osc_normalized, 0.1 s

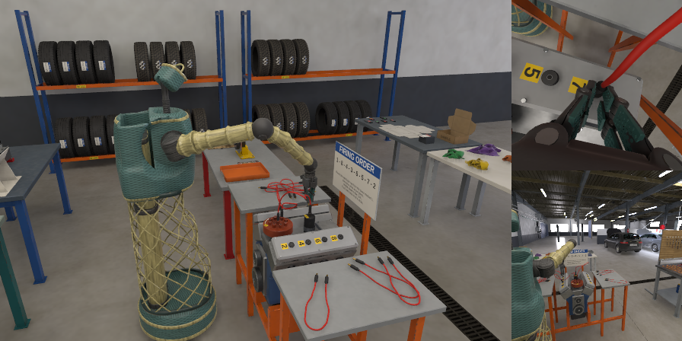R 866 -311 90, 1 -2 -100, 100 0 1, 15. Base. Camera -27 -2282 1128, 25 90 -37, 96 -27 -1

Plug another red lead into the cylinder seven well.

[0.000, 0.000, 0.000, 0.000, 0.000, 0.000, 1.00, 0.000, 0.000, 0.000]
